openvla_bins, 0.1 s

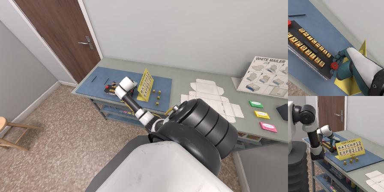R -110 -40 816, 0 61 79, 8 -79 61, 26, tips 16 26 124, 24 67 125, 6 67 125, -10 43 56, -22 42 51. Base. Head -46 53. Camera 1548, 0 -60 -80

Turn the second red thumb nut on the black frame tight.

128 128 128 128 103 95 69 128 128 128 128 128 128 128 128 128 128 128 128 128 128 128 128 128 128 128 128
